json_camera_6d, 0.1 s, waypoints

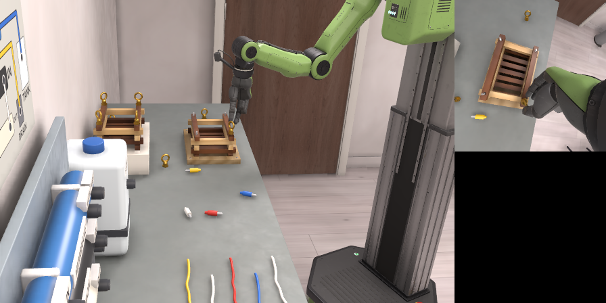R 16 -108 1713, -20 97 -17, 13 19 97, 24, tips 14 27 125, 22 65 126, 4 67 126, -10 40 66. Base. Camera 784, 5 -90 -43
{"arm": {"position": [0.016, -0.108, 1.713], "rotation": [-0.971, -0.171, 0.165, 0.131, 0.194, 0.972], "gripper": 0.024, "thumb": [0.014, 0.027, 0.125], "index": [0.022, 0.065, 0.126], "middle": [0.004, 0.067, 0.126], "ring": [-0.010, 0.040, 0.066]}, "base": [0.000, 0.000, 0.000]}

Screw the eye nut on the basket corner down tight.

{"arm": {"position": [0.008, -0.108, 1.709], "rotation": [-0.904, 0.148, -0.402, -0.378, 0.164, 0.911], "gripper": 0.025, "thumb": [0.014, 0.026, 0.125], "index": [0.023, 0.067, 0.126], "middle": [0.006, 0.066, 0.125], "ring": [-0.010, 0.040, 0.066]}, "base": [0.000, 0.000, 0.000]}
